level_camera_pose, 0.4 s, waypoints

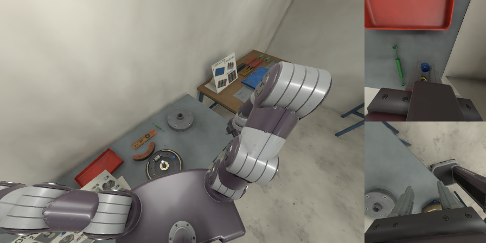R 270 599 326, 1 100 0, 17 0 -99, 54. L -667 854 36, -1 100 0, 70 1 -71, 20. Base. Camera 911, 0 81 59, 100 0 0
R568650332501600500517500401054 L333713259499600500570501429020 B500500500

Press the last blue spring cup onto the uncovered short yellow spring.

R568650332500600500517500401054 L334713259500600500571500429008
